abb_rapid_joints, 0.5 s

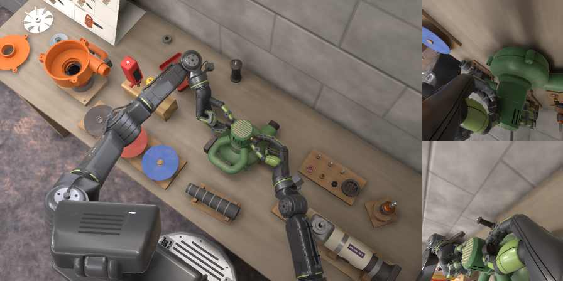R joints 29 40 -49 100 83 -11 65, 517 -36 145, 7 100 -1, 96 -7 -25, 17, tips 16 30 124, 23 62 125, 6 62 126, -10 43 56, -22 42 51. L joints 58 18 -37 44 103 -110 134, 525 74 146, -7 -100 -1, 70 -6 71, 15, tips 15 -32 124, 24 -62 125, 5 -62 124, -10 -43 56, -22 -42 51. Torso joints 449. Base. Camera 92 -218 1363, 27 23 -93, 55 -83 -5
T_ROB_R: MoveAbsJ [28.9,40.3,-49.5,100.2,82.9,-11.5,65.4], vmax, fine, tool0;
T_ROB_R: g_MoveTo 16.9;
T_ROB_R: Set_thumb [15.5,29.9,124.2];
T_ROB_R: Set_index [23.5,61.8,125.0];
T_ROB_R: Set_middle [6.4,61.8,125.6];
T_ROB_R: Set_ring [-10.1,42.8,55.6];
T_ROB_R: Set_little [-22.1,41.7,50.5];
T_ROB_L: MoveAbsJ [58.0,17.8,-37.2,44.4,102.9,-110.2,133.5], vmax, fine, tool0;
T_ROB_L: g_MoveTo 15.2;
T_ROB_L: Set_thumb [15.0,-32.1,123.7];
T_ROB_L: Set_index [23.6,-62.2,124.9];
T_ROB_L: Set_middle [5.4,-62.3,124.3];
T_ROB_L: Set_ring [-10.1,-42.6,55.6];
T_ROB_L: Set_little [-22.0,-42.1,50.7];
Set_torso [449.1];
Set_base [0.0,0.0,0.0];

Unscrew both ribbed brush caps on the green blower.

T_ROB_R: MoveAbsJ [28.9,39.6,-46.3,101.7,73.0,-20.8,83.2], vmax, fine, tool0;
T_ROB_R: g_MoveTo 25.3;
T_ROB_R: Set_thumb [15.6,24.2,124.1];
T_ROB_R: Set_index [23.5,67.4,125.0];
T_ROB_R: Set_middle [6.5,68.2,125.5];
T_ROB_R: Set_ring [-10.6,42.3,56.2];
T_ROB_R: Set_little [-21.3,41.7,51.3];
T_ROB_L: MoveAbsJ [54.3,20.8,-35.9,53.8,100.9,-105.0,128.9], vmax, fine, tool0;
T_ROB_L: g_MoveTo 23.4;
T_ROB_L: Set_thumb [15.2,-26.4,124.1];
T_ROB_L: Set_index [23.9,-67.4,125.3];
T_ROB_L: Set_middle [5.4,-67.5,124.6];
T_ROB_L: Set_ring [-10.6,-42.2,55.6];
T_ROB_L: Set_little [-21.5,-41.9,51.2];
Set_base [0.1,0.1,0.0];
